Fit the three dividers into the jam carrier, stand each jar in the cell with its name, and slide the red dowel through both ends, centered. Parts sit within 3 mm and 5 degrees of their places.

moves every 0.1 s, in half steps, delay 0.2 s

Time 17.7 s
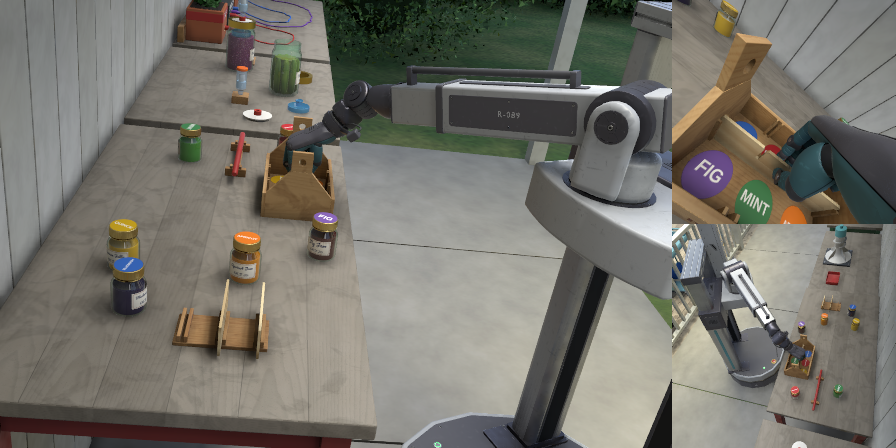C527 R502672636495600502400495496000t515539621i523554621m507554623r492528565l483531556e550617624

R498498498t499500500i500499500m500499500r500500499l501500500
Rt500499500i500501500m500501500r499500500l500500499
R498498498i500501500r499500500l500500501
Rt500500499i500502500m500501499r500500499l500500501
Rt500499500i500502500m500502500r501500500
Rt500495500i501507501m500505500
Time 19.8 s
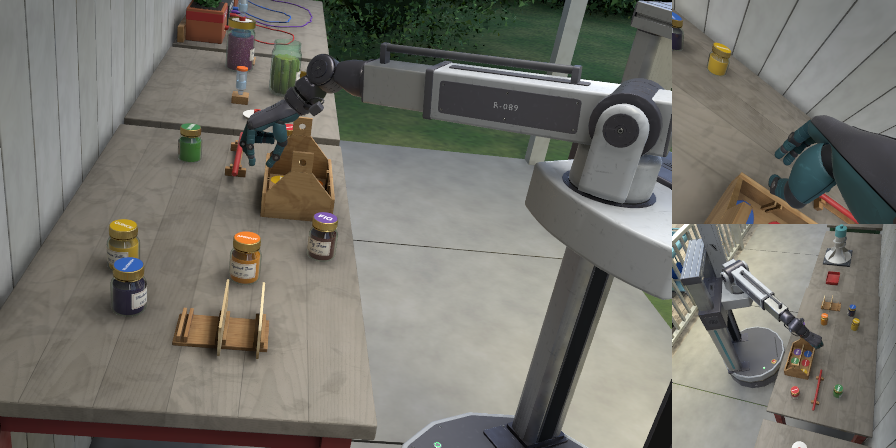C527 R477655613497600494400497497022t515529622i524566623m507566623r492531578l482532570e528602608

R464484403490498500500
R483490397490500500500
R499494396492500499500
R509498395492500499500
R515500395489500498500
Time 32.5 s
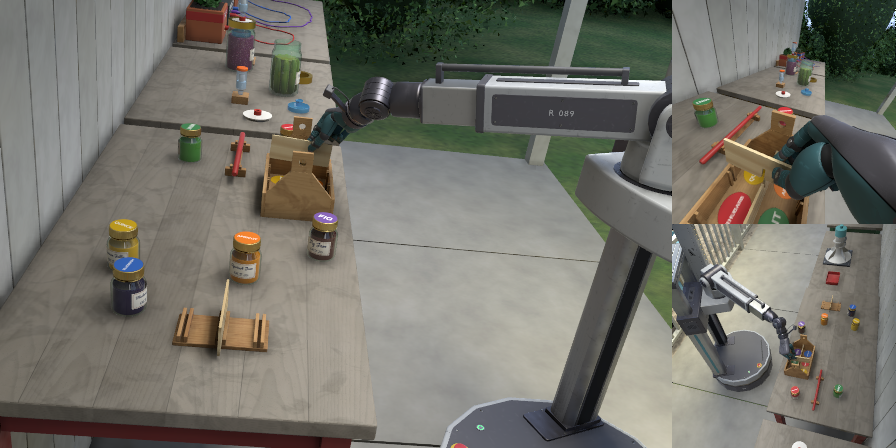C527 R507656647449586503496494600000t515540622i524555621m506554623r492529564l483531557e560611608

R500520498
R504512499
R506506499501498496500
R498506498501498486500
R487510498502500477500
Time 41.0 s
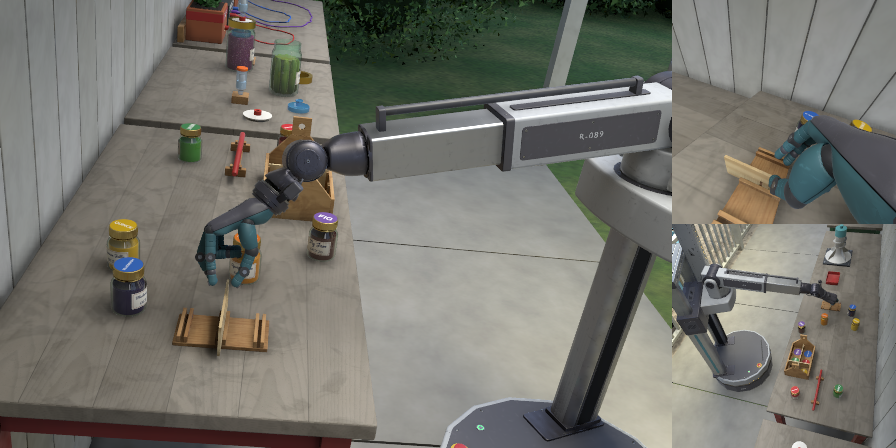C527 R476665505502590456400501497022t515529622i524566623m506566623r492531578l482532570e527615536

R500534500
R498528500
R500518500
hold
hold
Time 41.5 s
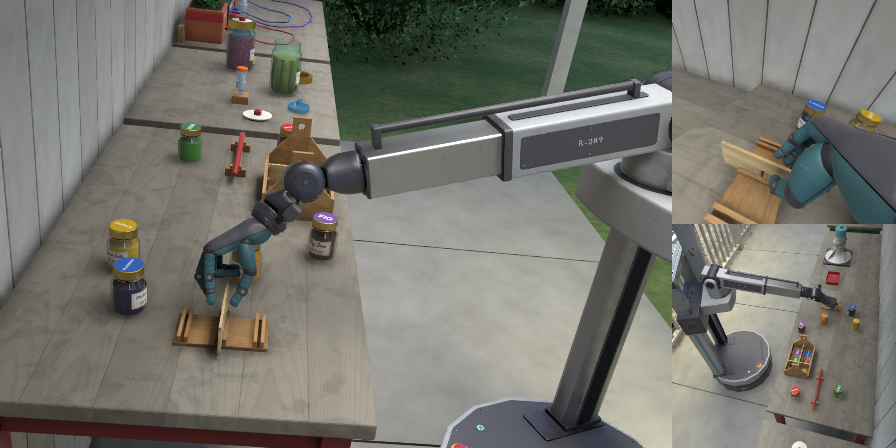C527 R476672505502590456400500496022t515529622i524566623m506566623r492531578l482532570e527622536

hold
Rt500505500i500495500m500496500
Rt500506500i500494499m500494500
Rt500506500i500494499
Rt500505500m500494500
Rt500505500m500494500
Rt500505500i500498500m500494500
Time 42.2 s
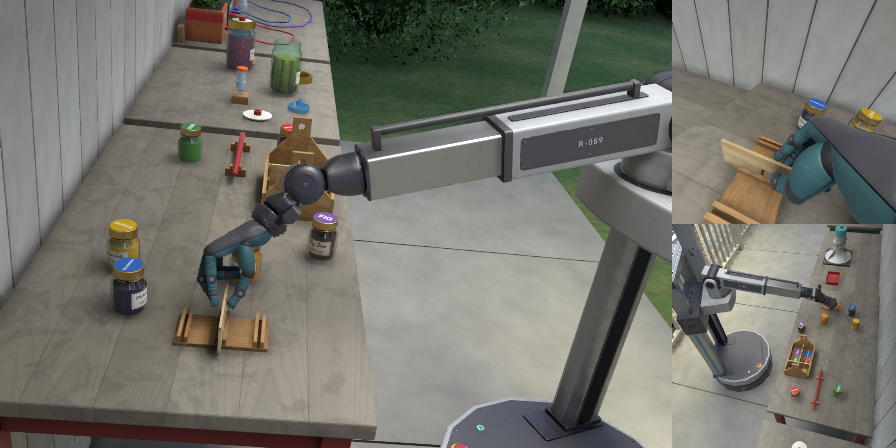C527 R476672505502590457400500496009t515536622i524559622m506560623r492531578l482532570e527622536

Rt500505500m500494500
Rt500501499i500497499m500499499
Rt500500499i500496499
hold
Rm500499500
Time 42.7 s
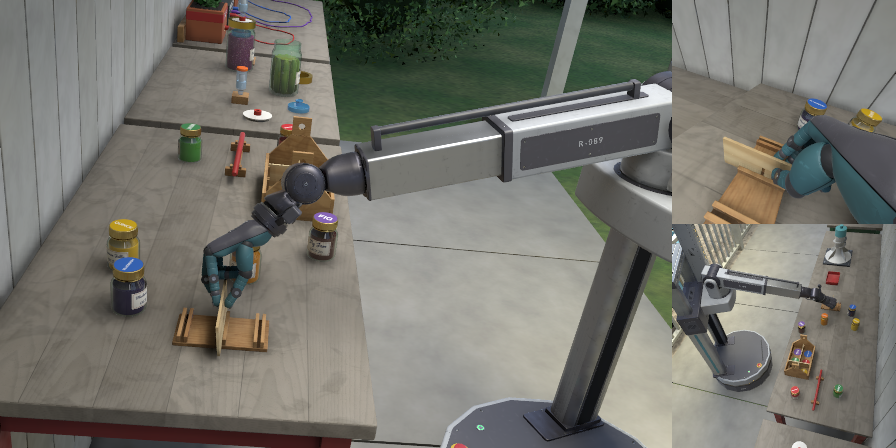C527 R476672505502590457400500496003t515539623i524557622m506555624r492531578l482532570e527622536

Rt501506498i499501500m500498499
Rt501511496i499499500m500496498r500499497l501499498
Rt502514495i499497499m500494497r500499496l502499496
R498488502t501512495i499495498r500499496
R499466504t501510496m499493497r500499496l502499496
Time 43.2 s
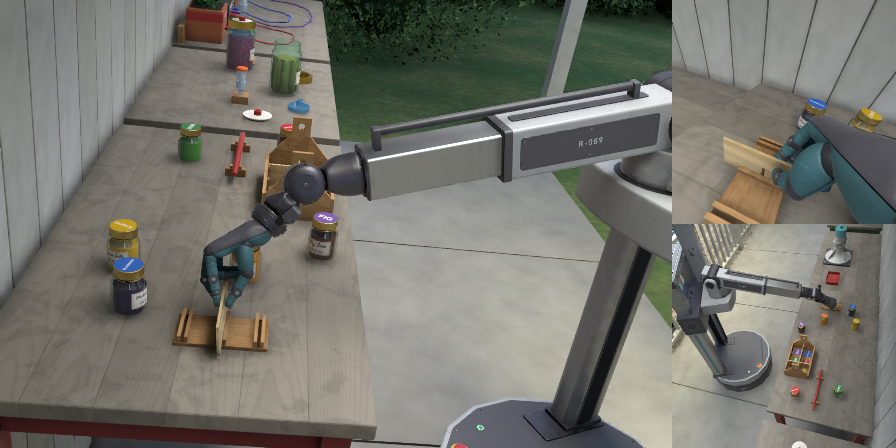C527 R476672505502590457400500496001t515540622i523556622m506555623r492531577l482532569e527622536

R505448517500506500500r500499496l501499496
R512438541500516500500i499495499r500499496l501499496
R518432564498524500500r500499496l501499496
R521436578498528500500r500499496l501500497
R522438583498530500500m500495498r500499496
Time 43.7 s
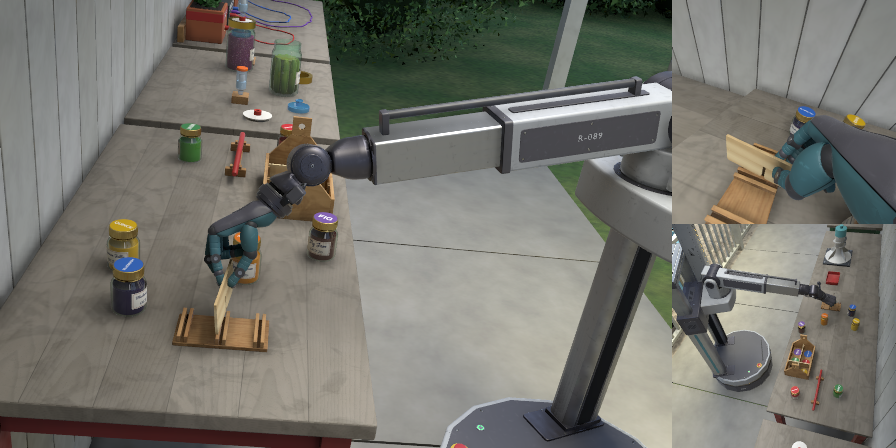C527 R478660511498590456400500504000t515540622i523556621m506554622r492529571l483530562e532611541

R522438583500530500500t501511496r500499496l500501498
R524438583500530500500
R524438583500530502500r500500496l500501498
R522438583498530502500
R521440581498530500500
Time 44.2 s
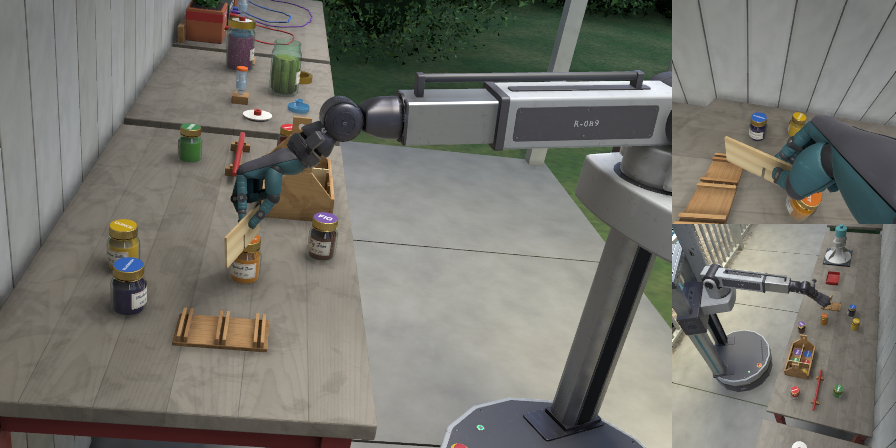C527 R484643533486589457405499531000t515540622i523555621m506554623r492528567l483531558e545597553

R522442585500532500500
R522446587500534500500t500511496m499494497r500501498
R523454591500534502500
R524464593500534502500
R525476599500536500500
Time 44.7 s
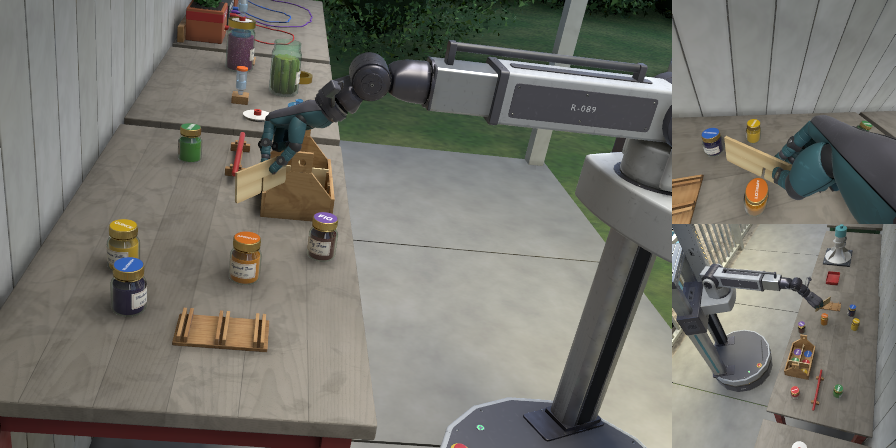C527 R490626559471588463420498560000t515540622i523555621m506554623r492529564l483531557e554585564

R524486597498538500500
R525494599498538500500
R525500601500538502500
R525506599500538500500
R525512599500538500500
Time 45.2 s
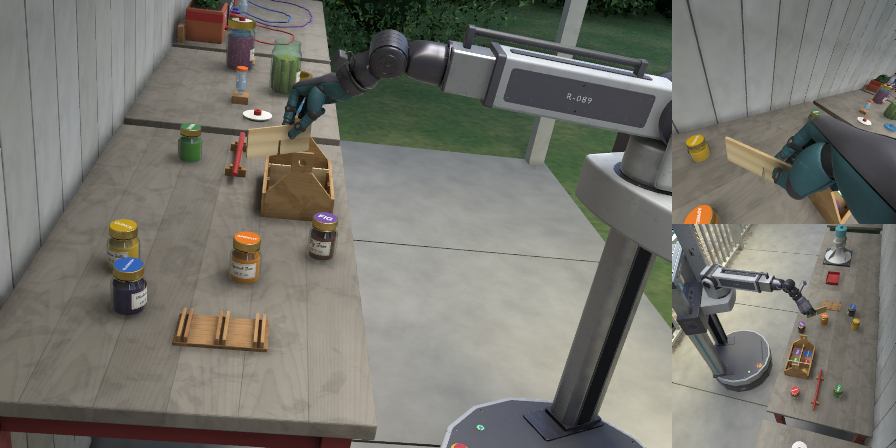C527 R497622586459587474444499583000t515540622i523555621m505554622r492529564l483531557e561582575

R522522596500536500500
R521536592500536500500
R520548584500534500500
R519560578500530500500
R515566570500526500500
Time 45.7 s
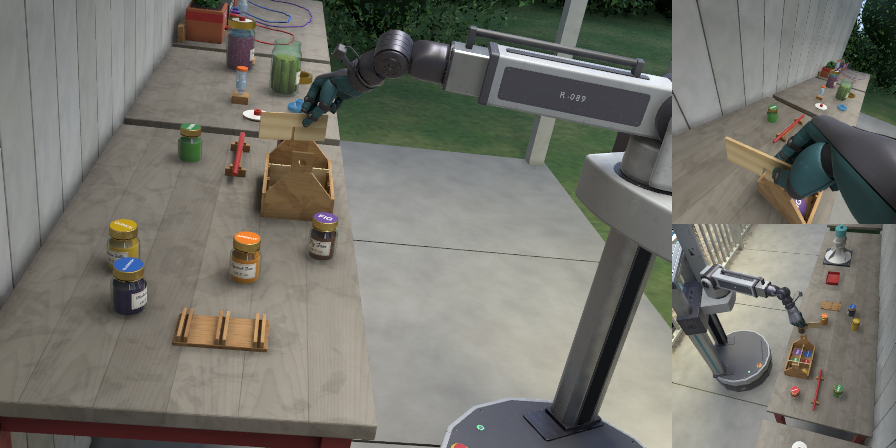C527 R503628609452587486471500596000t515540622i523555621m505554622r492529564l483531557e563588586

R514570565500524500500
R512572553500522500500
R510574541500518500500
R507566527502512500500
R503554514
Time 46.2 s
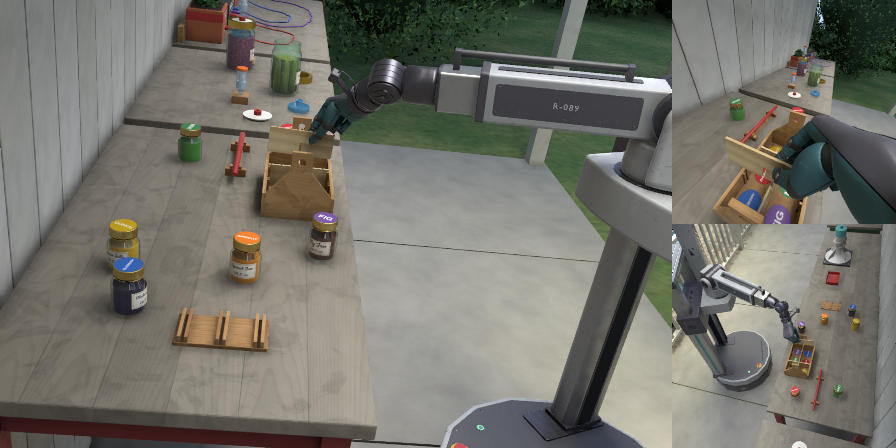C527 R508648627449586497494500600000t515540622i523555621m505554622r492529564l483531557e562603595

R500536502
R500516498
hold
R498500498
hold
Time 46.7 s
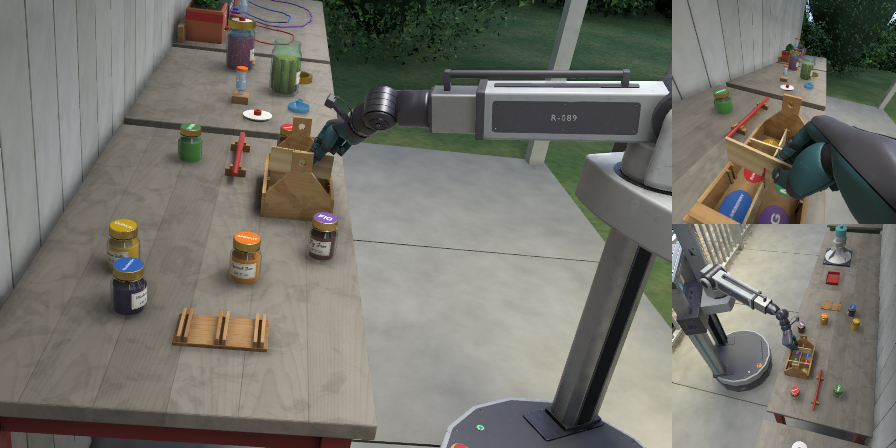C527 R508656629449586499496499600000t515540622i523555621m505554622r492529564l483531557e562610595

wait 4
R497500496505496503500
R497502494509492506500
R499510496
R500516498502498502500
R498520498
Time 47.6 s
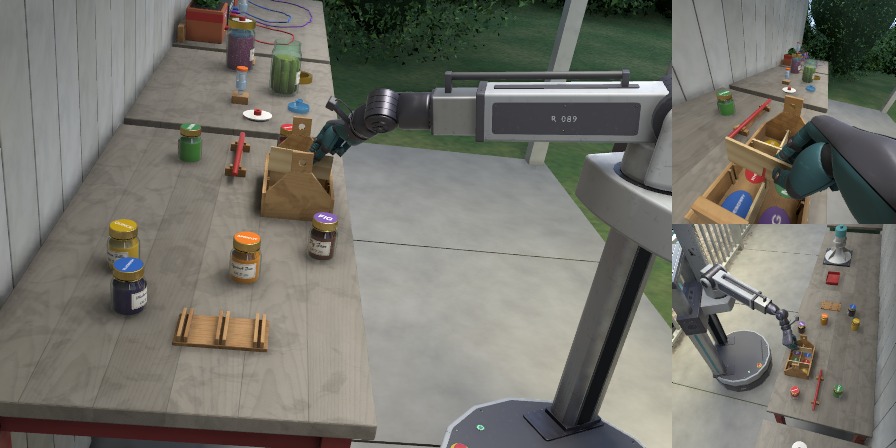C527 R508656628447585500493495600000t515540622i523555621m505554622r492529564l483531557e563612594

R500520498
R504514499500500498500
R504506501499500496500
R498506500501500486500
R489508498502500477500
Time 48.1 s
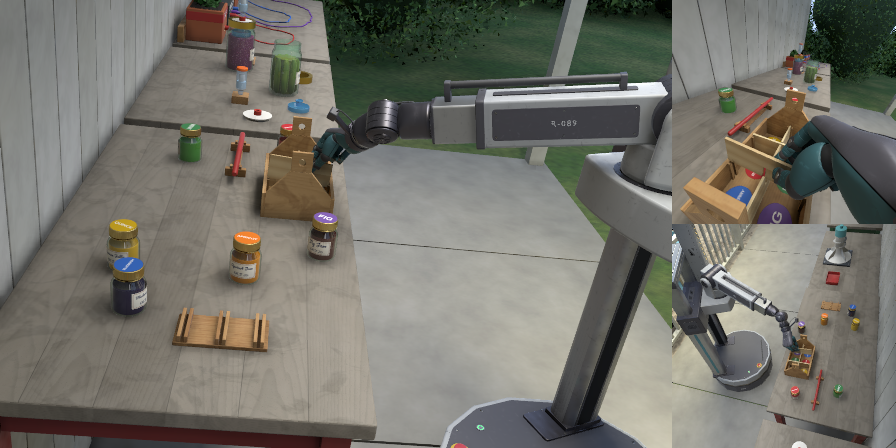C527 R509661628448585500492495600000t515540622i523555621m505554622r492529564l483531557e564615595

R489506498501500482500
hold
hold
R500500498
R498502498
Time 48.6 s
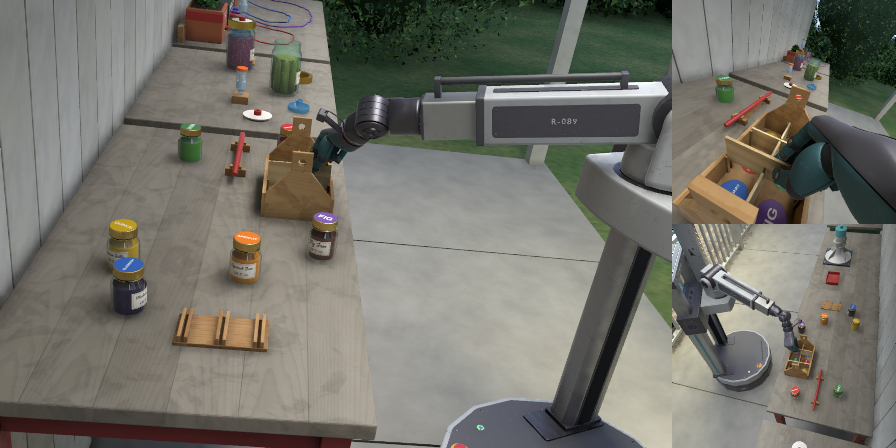C527 R508662628458591500492496600000t515540622i523555621m505554622r492529564l483531557e558613595

R500512500500500502500
R500524500501500504500
R500530500501500504500
R500530500501500504500
R502528500t499511496m500495498
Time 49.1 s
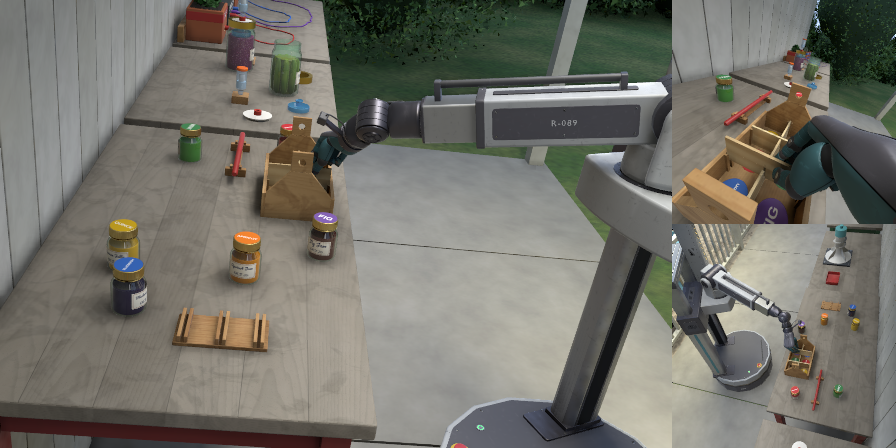C527 R508666629456590501492495600000t515540622i523555621m505554622r492529564l483531557e559617594

R500524500498500502500
R500518500
R500514498500500502500
hold
hold
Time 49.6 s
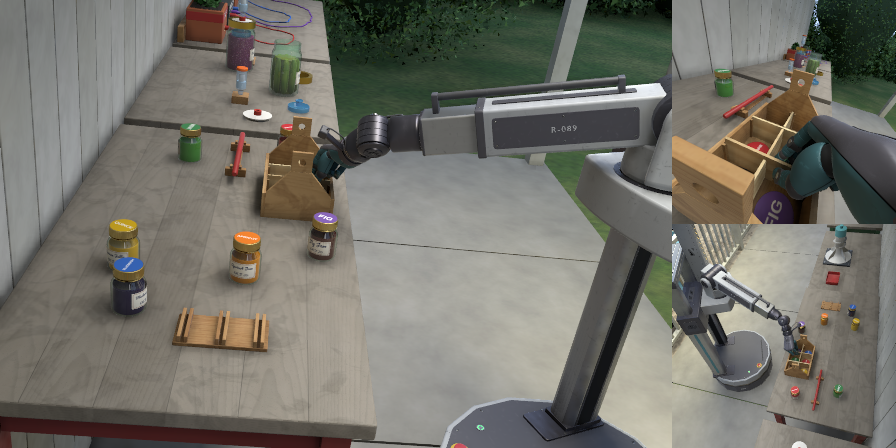C527 R508672629454589500492495600000t514540622i523555621m506554623r492529564l483531557e560623595

hold
Rt500508497i500497499m500496498
R498500500t500503499i500499500m500499500
R498498500t500499500i500501500m500501500r500500499
Rr500500501
R500498498t500499500m500501500r499500500
Ri500501501m500501500r500500499
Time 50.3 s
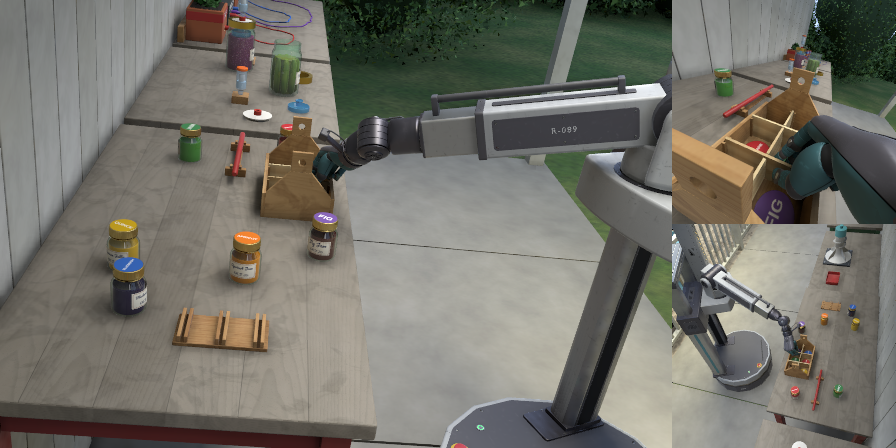C527 R508672629454589501492495600002t515538622i523556622m506555623r492529564l483531557e560623595

Rt500497500i500503501m500503500r500500499
Rt500494499i500507501m500507499r500500503l500500503
Rt500492500i500509501m500509500r499501507l499500505
Ri500506501r499501505l499501510
Rl500500505
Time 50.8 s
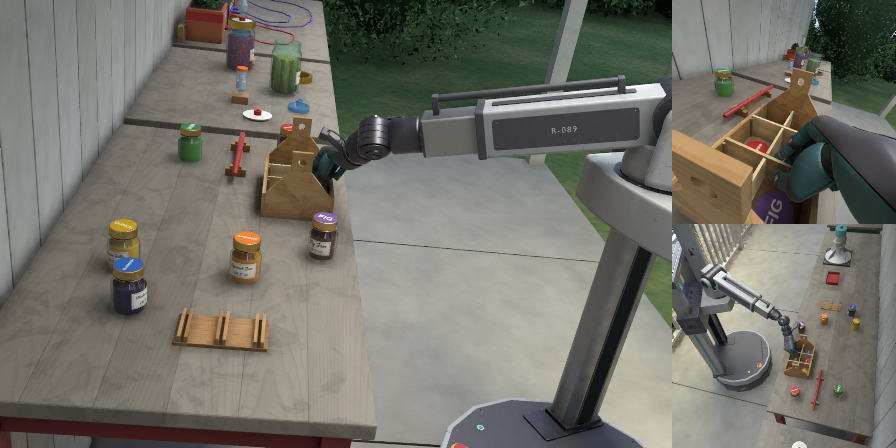C527 R508672629454589501492495600012t515534622i523561623m506561623r492529567l483531558e560622595

Rr500501503l500501504
Rr500501503l500501503
R498498500t501501500i500499500m500499500r500501503
R498478498t501497500i500503500m500503500r500501503l500501502
R498454498t500494500i500506500m500506500r500501503l500501502
R499426496t500490500i500510500m500510500
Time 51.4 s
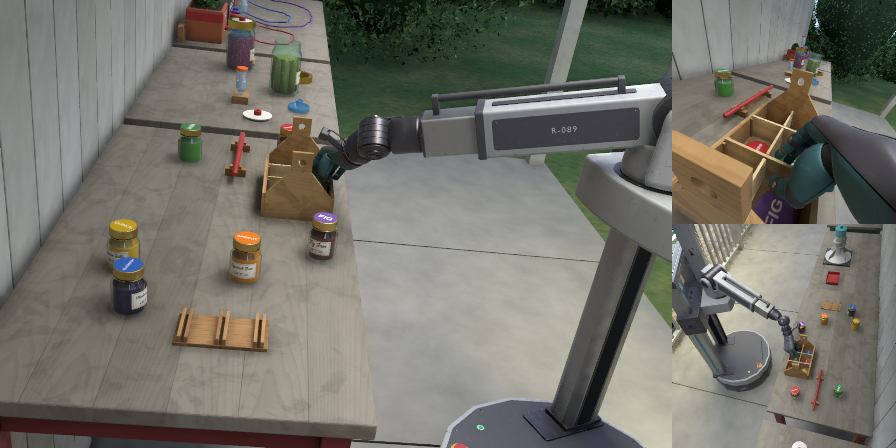C527 R508671629454589501492495600021t515530622i523565623m506565623r492531575l482532567e560621595

R499406494t500489500i500511500m500511500l500500503
R498394490500498500500t500489499i500511499m500511499r500500501
R495392483498496502500t500489500i500511500m500511500
R487404462499494504500t500492500
R478420439499490504500t500495500
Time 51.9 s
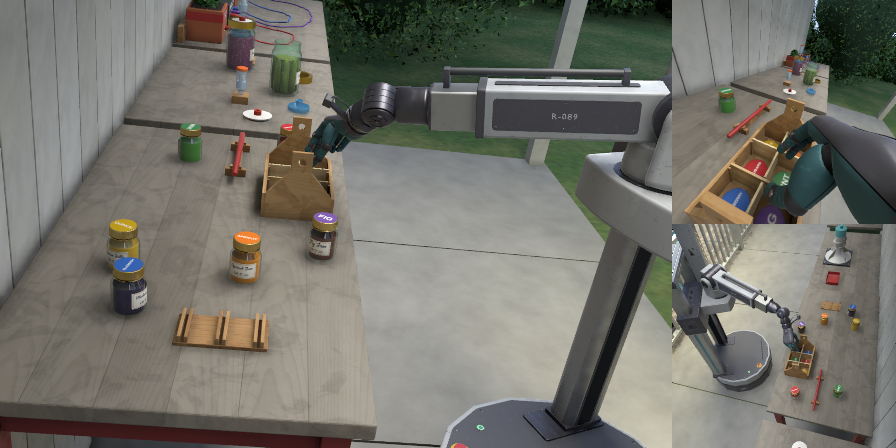C527 R508648627454589500491495599050t515516622i523580623m506580623r492532578l482533570e561600593

R470448416497486507500
R464476403495484507500
R460492396494484509500
R460498394494484509500
R462502393496484509500
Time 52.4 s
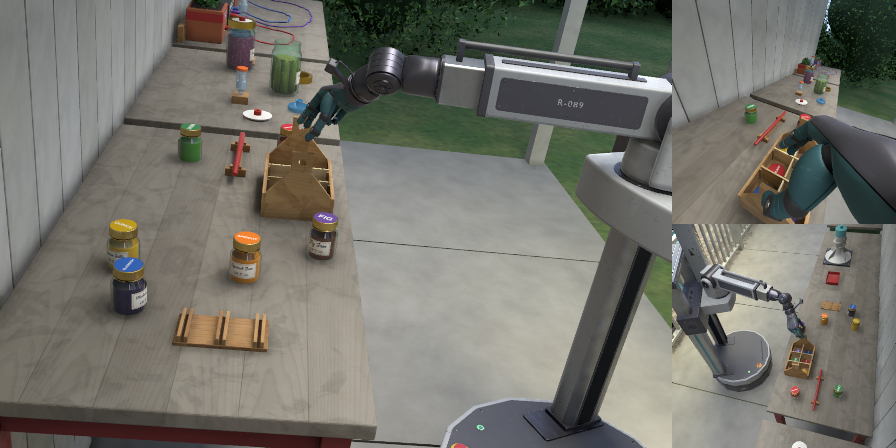C527 R500633605449586491479498598062t515509622i523586623m506586623r492532578l482532570e559591579

R462504395496482509500
R460504396494482509500
R458504396493482507500
R455508399493482507500
R451514401496484509500
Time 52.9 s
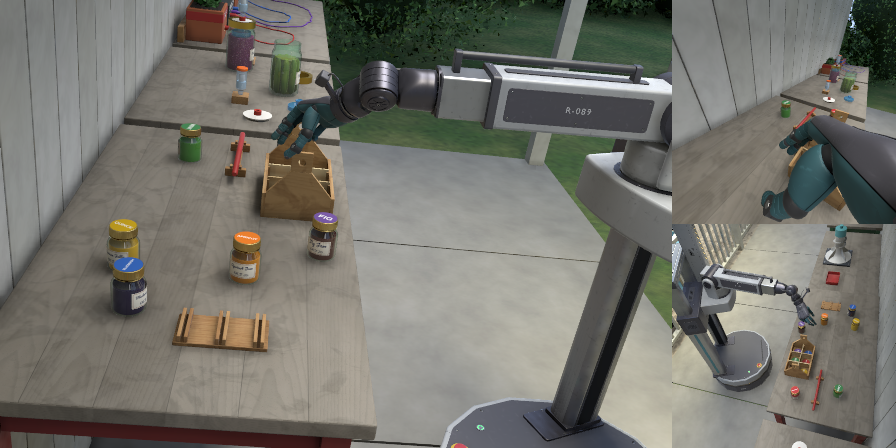C527 R490633576445581480465500594062t515509622i523586623m506586623r492532578l482532570e555593562

R446522406496484509500
R438528410495484507500
R435534414493486507500
R432536419495486507500
R430538419495486507500
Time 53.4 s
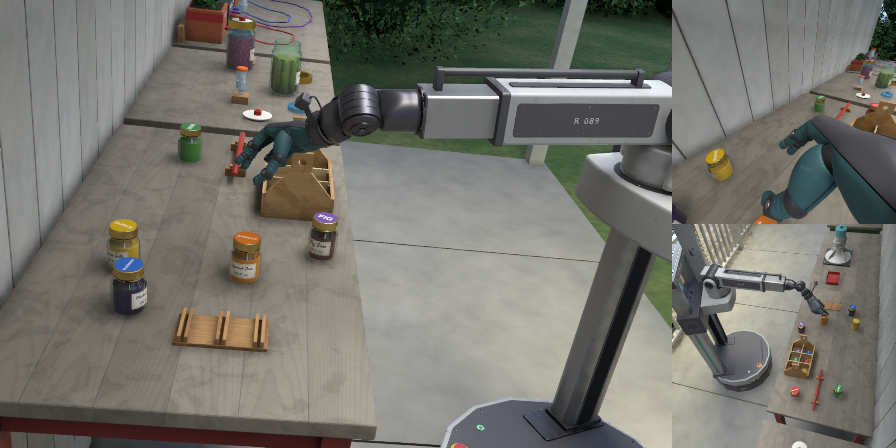C527 R475639551443576469452500588062t515509622i523586623m506586623r492532578l482532570e544600547

R428540420495486507500
R431540423495488507500
R431540423495488505500
R433540427497488505500
R437544434497490505500
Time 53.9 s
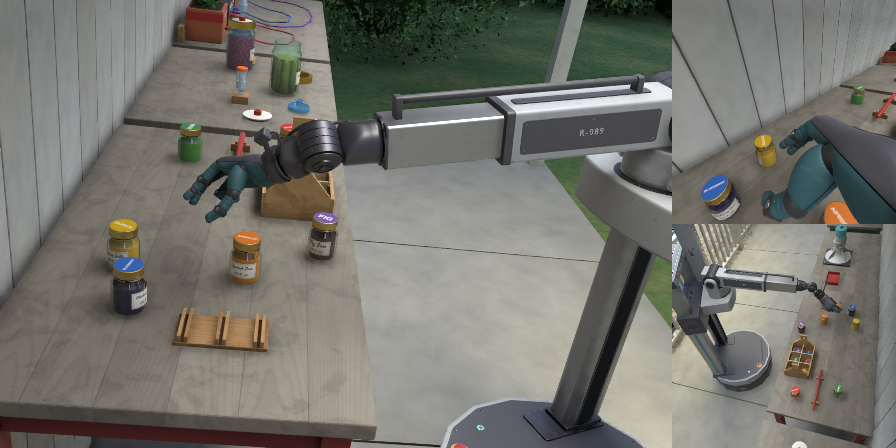C527 R458648531443571460443501582062t515509622i523586623m506586623r492532578l482532570e527611534

R448542451
R462534469498498502500
R481520485
R493508495
hold
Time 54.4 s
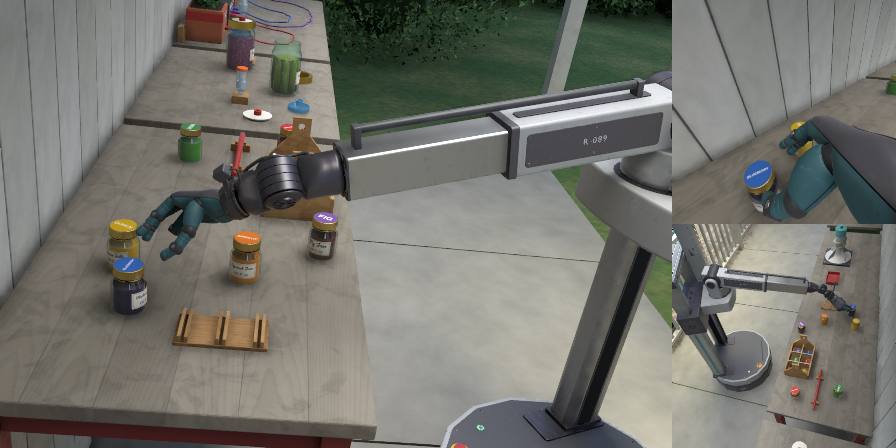C527 R445658517443569455439500579062t515509622i523586623m506586623r492532578l482532570e516620525

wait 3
R500500502
hold
hold
R498500502
hold
R498502500t500501500i500503500m500499500
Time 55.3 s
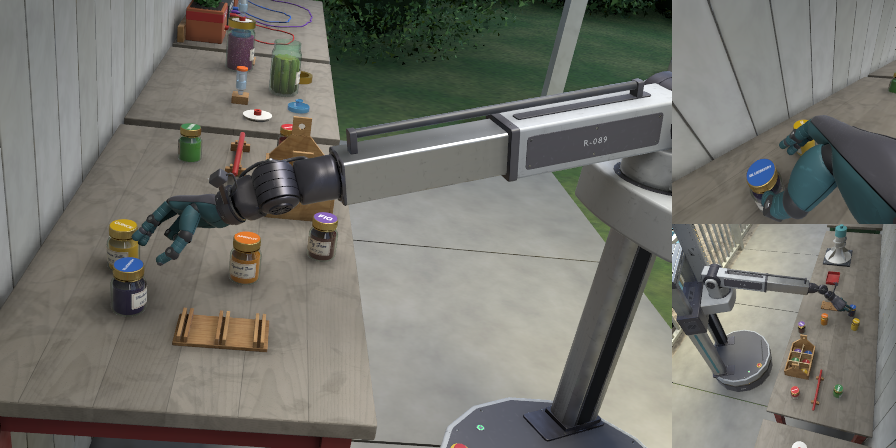C527 R445658518443569455438500579062t515509622i523586623m506586623r492532578l482532570e516620526

R489510494i500500499
R479522486i500499500
R472528481i501500500
R474528480t500506499i500499500m500496499r500499498l501500499
R476526482t500501500i500500499m500499500r499500500l501500501
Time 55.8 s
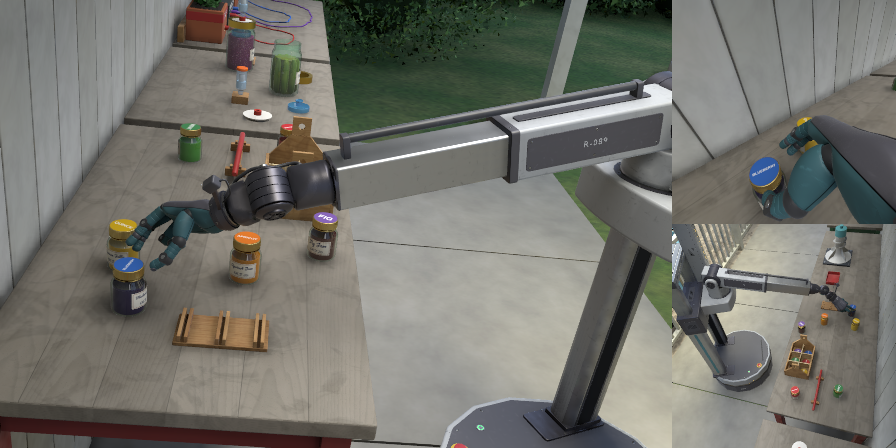C527 R441662515443569455438500579061t515510622i524586623m506585623r492532578l482532570e512624523

R481524485t500501500i499500500m500499500
R488516492t500497500i500499500m500502500l500500501
Rt500498500
Rr500500499
hold
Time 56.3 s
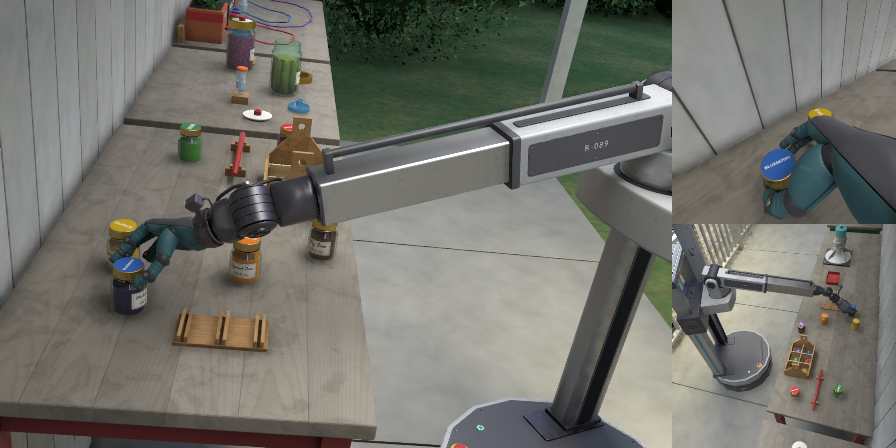C527 R437667512443569455438500579059t515511622i524585623m506585623r491532578l481532570e508628520

Ri500498500m500499500
Rt500504500i500495500m500495500
Ri500494500
Rt500504500i500495500m500495500
Ri500495500m500495500
Rt500502500i500495500m500495500
Rt500498500i500495500m500495500
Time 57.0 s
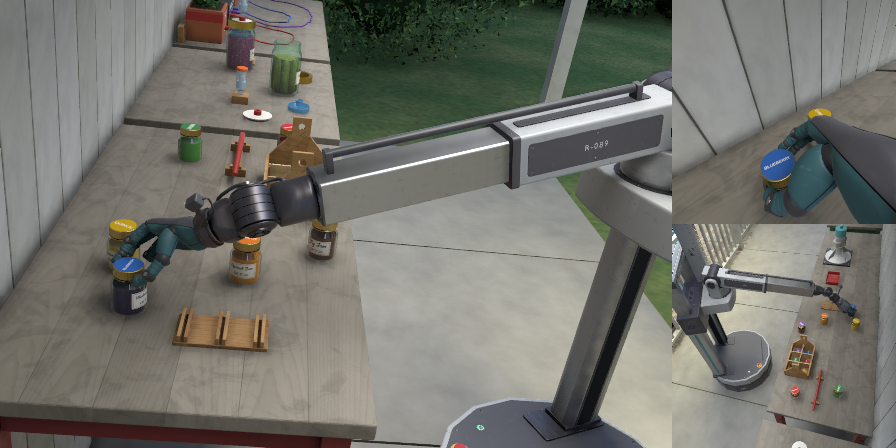C527 R437667512443569455438500579049t515514622i524577623m506579623r491532578l481532570e508628520

Ri501500500m500495500
Rm500495500
Ri500501500m500498500
Rt500508499i499495500m500497499r500499499l501500499
Rt501516498i499491499m500494498r501499496l502499497
R500498500500498500500t502522496i499488499m500490497l502499496
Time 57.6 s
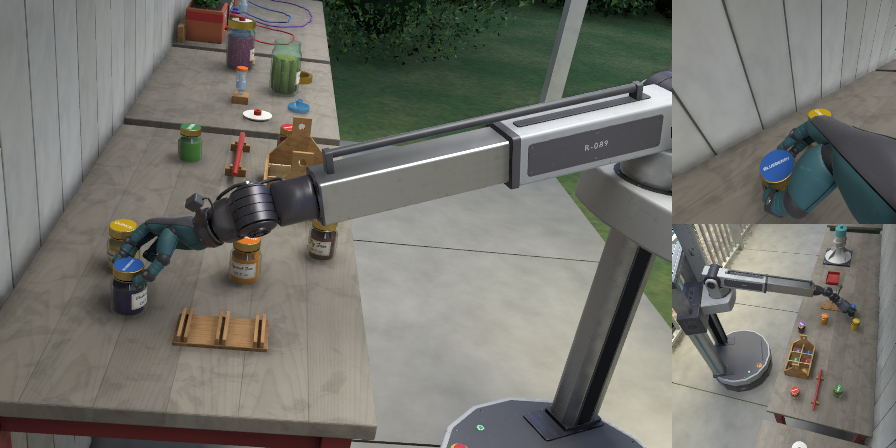C527 R437667512443569455439500579047t515512622i524576623m506573623r491532578l481532570e508628521

R501478504r500499496l502499496
R502456512t502523495i499487498m500488497r500499496l502499496
R507444539500496500500r500499496l501499496
R515444570500494500500r500499496l501499496
R522446594500492500500r500499496l501500496
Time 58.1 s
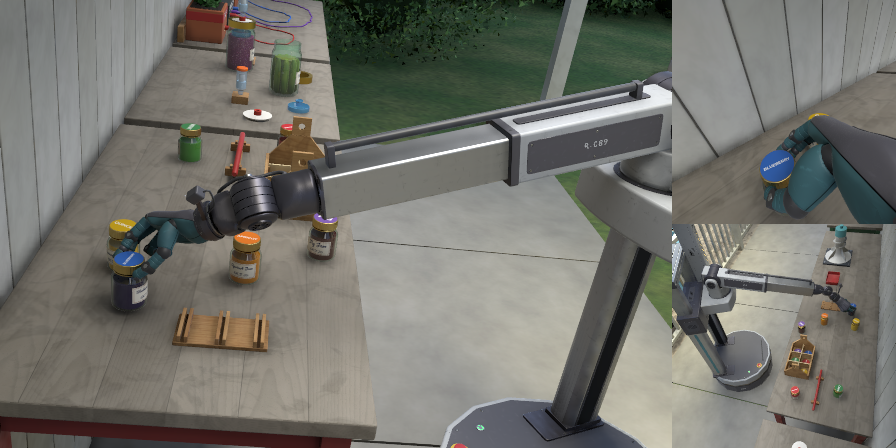C527 R438661514444569455438500578042t515515622i524572623m506571623r492530573l483530564e509622524

R525454601500490500500r500499496
R524456605500490500500i498489498r500499496l500500498
R524456605500490500500r500499496l500500498
R525460603500490498500
R528462605500490498500t504524494r500500496l500501499
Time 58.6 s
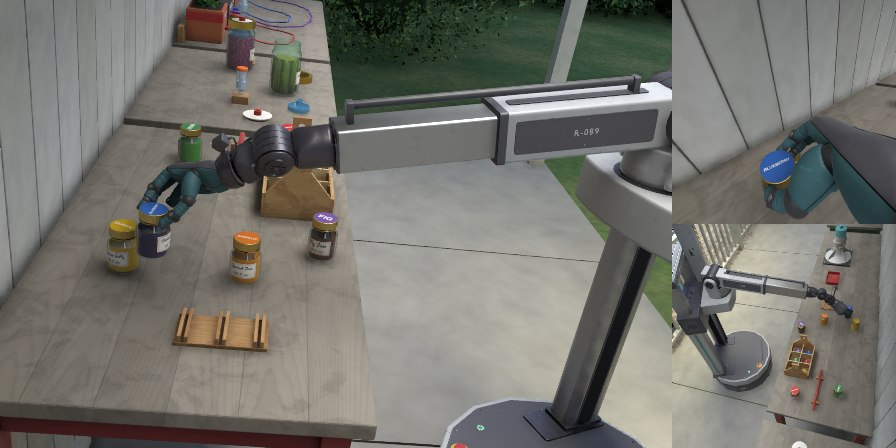C527 R443648539448569450431501573042t514515622i524572623m507571623r492529568l483530559e516611550

R534468604500490500500
R539476603500490500500
R547482601500490500500
R553488598500490500500
R558494593500490500500
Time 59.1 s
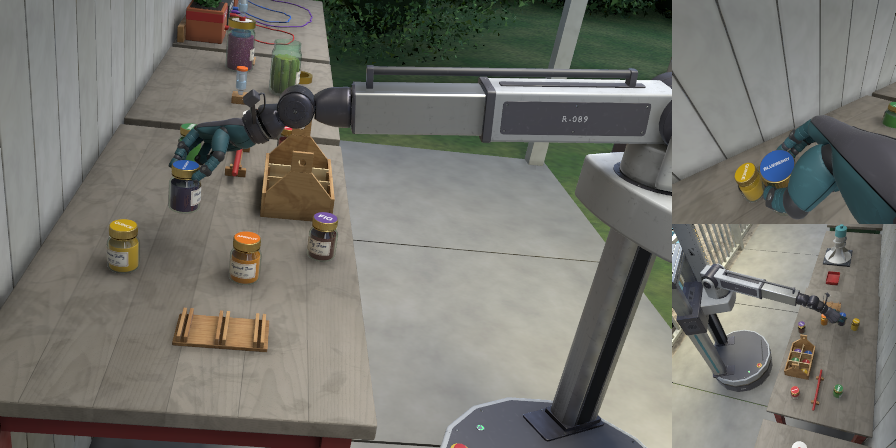C527 R454640569454569445424501565042t515515622i524573623m507571623r492528565l483531557e525604578

R562498594500490498500
R562500594500490498500
R562498592500490498500
R562498592502490500500
R562500592502490500500
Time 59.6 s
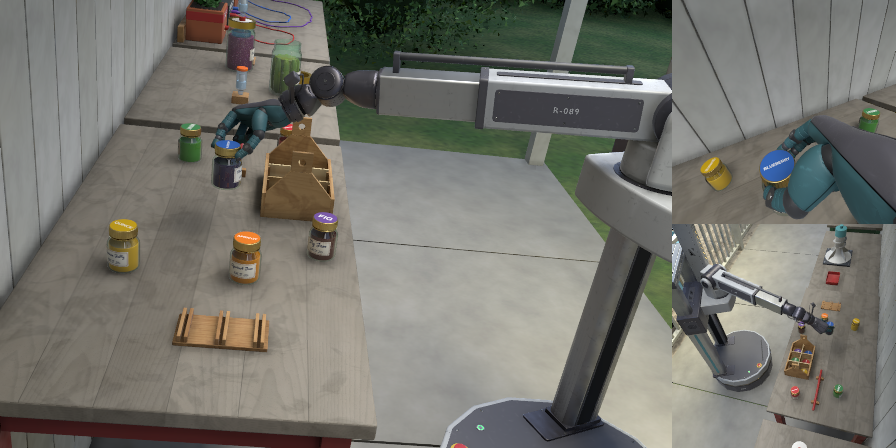C527 R471639594459569440419502558042t516515622i524573623m507571623r492528565l483531557e540603603

R562500592500492498500
R560500591500492498500
R555510575500492498500t502523495i499488498r500501498l501500500
R547524556500494498500
R531536527500496500500
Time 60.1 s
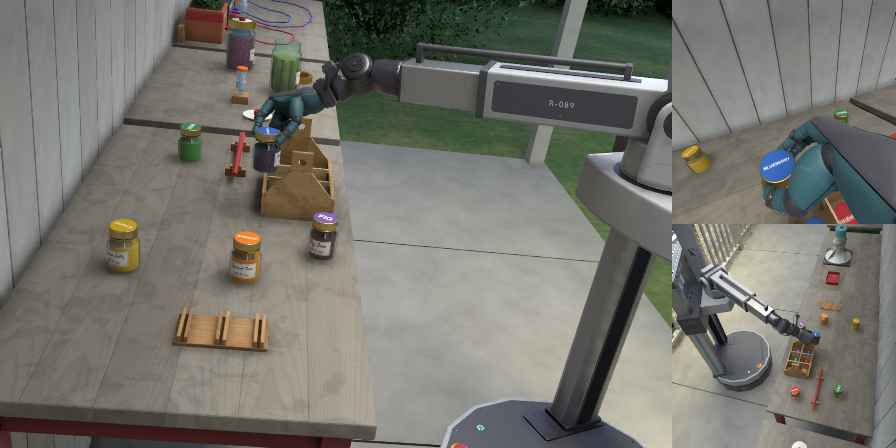C527 R486639616464569437415502552042t516515622i524573623m507571623r492528565l483531557e553604625

R517542503
R505528493
hold
R500500498
hold
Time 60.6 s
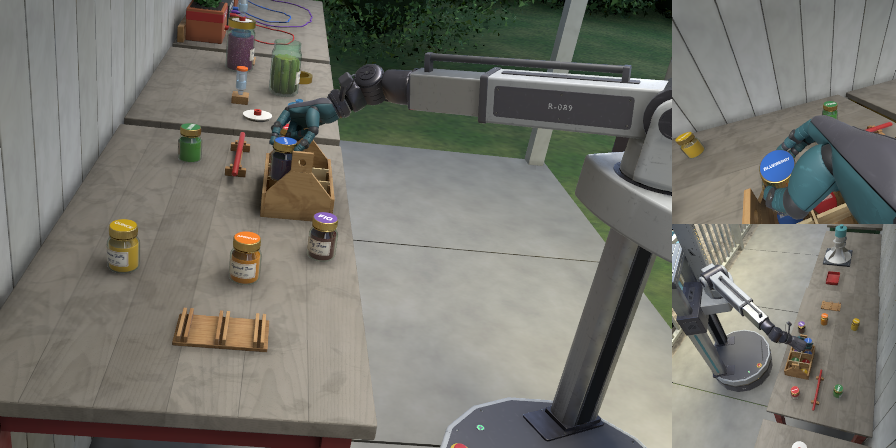C527 R493648621465569436413502550042t515515622i524573623m507571623r493529564l483531556e557610628

hold
hold
R497498496
hold
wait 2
R502514498502498498500
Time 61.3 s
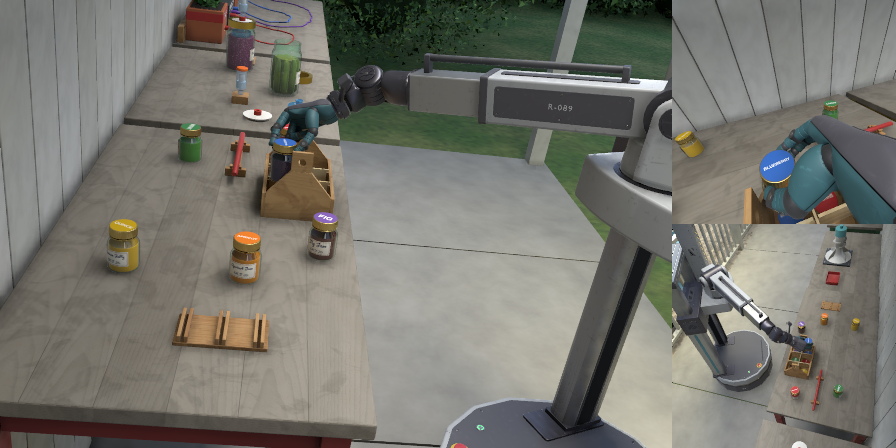C527 R492648620466569436413503550042t515515622i524573623m507571623r493529564l483531556e556610628

R503532495504496497500
R501546496504496499500
R500552498
R500550500
R500544500
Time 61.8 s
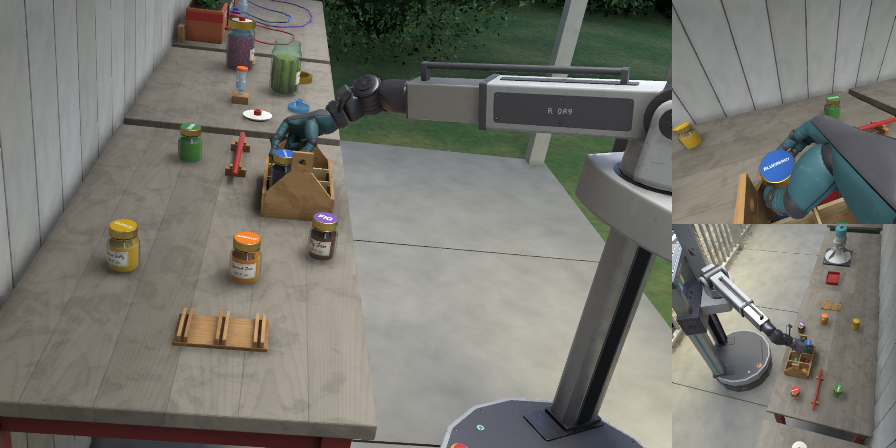C527 R493657620468571437412502548042t515515622i524573623m507571623r493529564l483531556e556617628

R500530500
R500520498
hold
hold
hold
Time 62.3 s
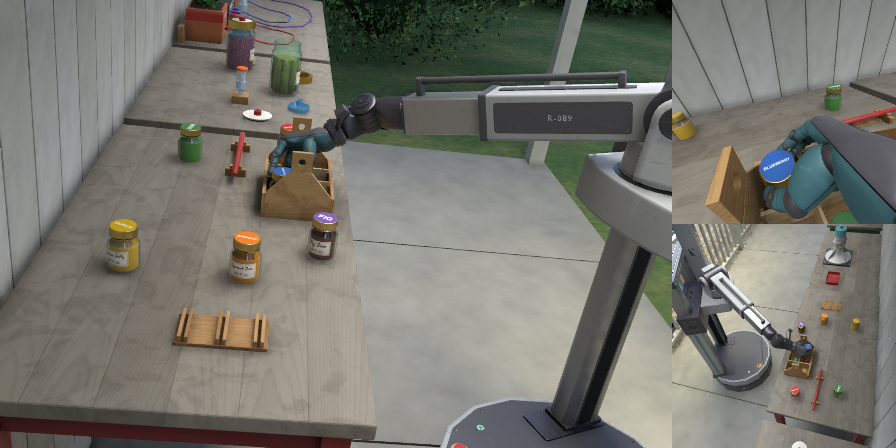C527 R493664620468570437412502548042t515515622i524573623m507571623r493529564l483531556e556624628

R498502498t502518497i499491499m499492498
Rt500506499i500497499m500497499r500500499
Rt499500500i500501500m500501500r500500499
Rt499500500r499500500
Rt500499500i500501500m500501500r499500500
Ri500501500m500501500r500500499
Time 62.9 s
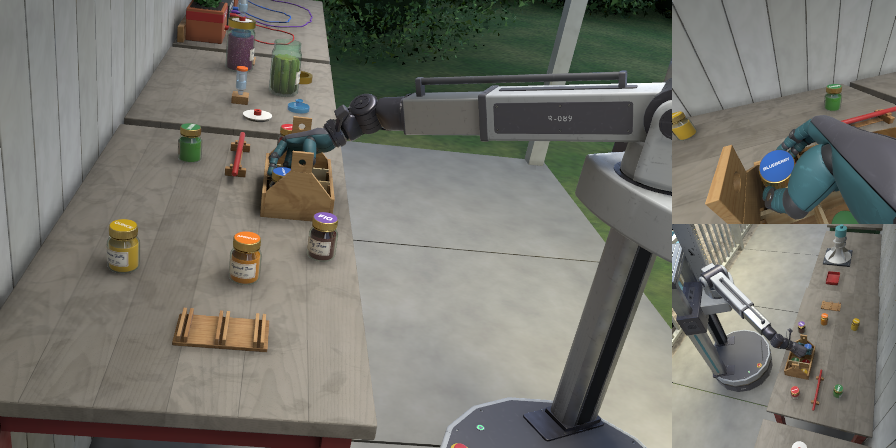C527 R493664620468570437412502548044t516514622i524574623m507572623r493529564l483531556e556624628

Rt500498499i500503500m500503500r500500499
Rt500495499i500508500m500509500r500500503l500500503
Rt499494499i500508500m500510500r499501506l500500508
Rt499498500l500500506
Rt500502501l499501509
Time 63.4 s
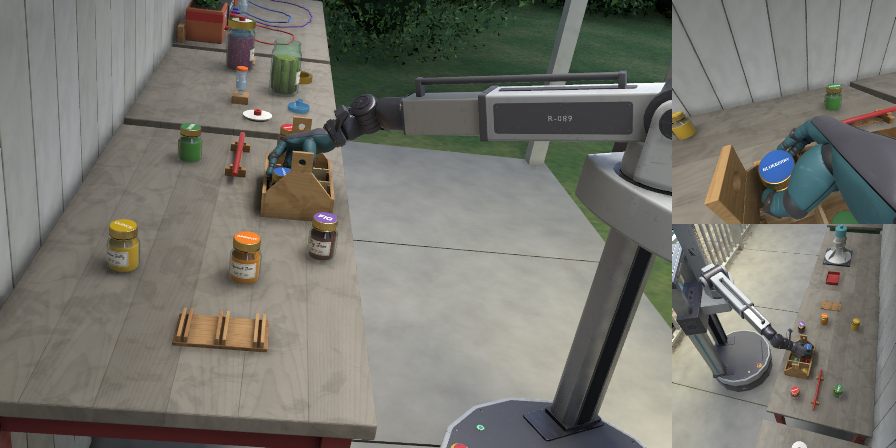C527 R493665620468571437412502548058t515508622i524581623m507580623r492529568l483531559e556624628

Rt500504501r500501503
Rt500504500r500501503
Rr500501503
Rr499501503l501501502
R500496502t500498500i499503500m500502500l501501502
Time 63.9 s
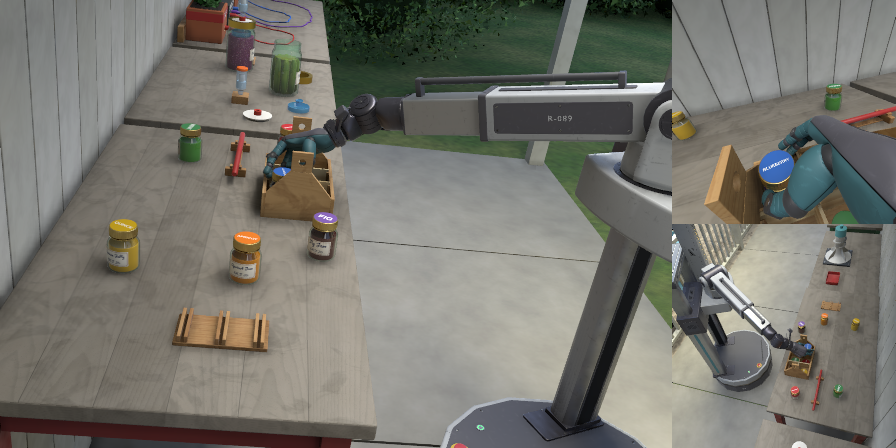C527 R493665620468571437412502548057t515512622i524583623m507583623r492531575l481531568e556624628

R506482513t500497500m500503500r500500502l501501502
R511466524500502500500t500497500r500500502
R506442521502506500500t500499500
R494422509502512500500l500500501
R476408492500518500500
